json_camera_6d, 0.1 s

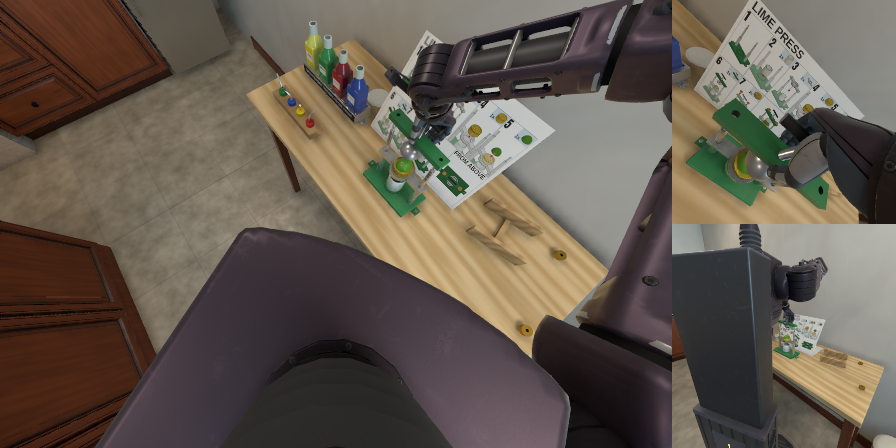R 193 -204 522, -12 40 91, 79 -51 32, 27, tips 12 19 104, 17 58 105, 4 58 105, -11 57 102, -23 53 91. Base. Camera 682, 0 -31 -95
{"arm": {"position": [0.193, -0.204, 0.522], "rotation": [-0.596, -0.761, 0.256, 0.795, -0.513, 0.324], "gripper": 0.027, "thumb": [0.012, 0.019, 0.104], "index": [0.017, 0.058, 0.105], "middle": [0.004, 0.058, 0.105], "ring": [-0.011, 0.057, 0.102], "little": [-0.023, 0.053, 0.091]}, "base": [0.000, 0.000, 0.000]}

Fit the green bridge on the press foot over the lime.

{"arm": {"position": [0.193, -0.203, 0.524], "rotation": [-0.596, -0.762, 0.255, 0.795, -0.513, 0.323], "gripper": 0.012, "thumb": [0.012, 0.048, 0.093], "index": [0.017, 0.039, 0.099], "middle": [0.003, 0.049, 0.102], "ring": [-0.011, 0.051, 0.100], "little": [-0.023, 0.053, 0.091]}, "base": [0.000, 0.000, 0.000]}
